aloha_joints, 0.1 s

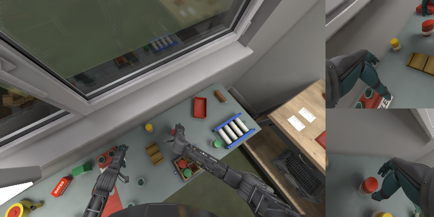R joints 4 27 -60 98 -21 -68 84, 365 -101 903, 0 1 -100, 97 -24 0, 62, tips 15 8 125, 24 85 126, 7 84 126, -10 40 66. L joints -57 12 -4 125 -9 -32 20, 202 241 953, 0 0 -100, -100 0 0, 96, tips 15 12 123, 21 -106 124, 4 -106 125, -13 -107 122. Torso joints 636. Base. Head 0 69. Camera 216 0 1774, 36 0 -93, 0 -100 0
[-0.997, 0.211, -0.070, 2.186, -0.163, -0.551, 0.344, 1.00, 0.015, 0.012, 0.123, 0.021, -0.106, 0.124, 0.004, -0.106, 0.125, -0.013, -0.107, 0.122, 0.063, 0.465, -1.041, 1.704, -0.365, -1.191, 1.464, 0.64, 0.015, 0.008, 0.125, 0.024, 0.085, 0.126, 0.007, 0.084, 0.126, -0.010, 0.040, 0.066, 0.636, 0.000, 0.000, 0.000, -0.001, 1.201]

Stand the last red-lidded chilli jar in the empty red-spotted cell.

[-0.997, 0.211, -0.070, 2.186, -0.162, -0.551, 0.344, 1.00, 0.015, 0.012, 0.123, 0.021, -0.106, 0.124, 0.004, -0.106, 0.125, -0.013, -0.107, 0.122, 0.087, 0.424, -1.056, 1.611, -0.377, -1.149, 1.488, 0.56, 0.015, 0.012, 0.125, 0.024, 0.082, 0.126, 0.007, 0.079, 0.126, -0.010, 0.040, 0.066, 0.636, 0.000, 0.000, 0.000, -0.001, 1.201]
